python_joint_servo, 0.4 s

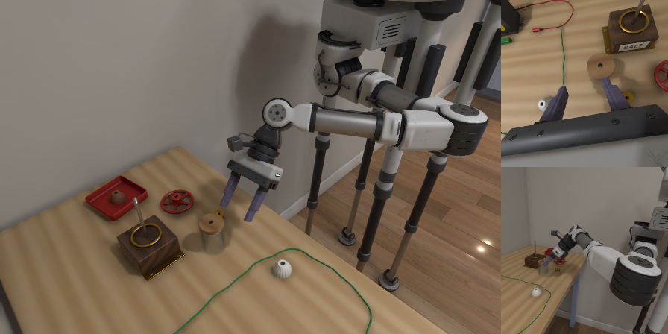R joints -96 92 86 138 -57 -74 112, 661 200 970, 60 24 -76, 37 -93 0, 60. Torso joints 635. Base. Camera 876 679 1502, -36 -69 -62, -88 47 -2
arm.servo_j([-1.681, 1.602, 1.501, 2.410, -0.997, -1.296, 1.950])
arm.gripper.move(0.060)
torso.move(0.635)
base.move(0.000, 0.000, 0.000)

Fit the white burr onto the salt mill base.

arm.servo_j([-1.932, 1.571, 1.566, 2.433, -0.943, -1.254, 1.974])
torso.move(0.638)
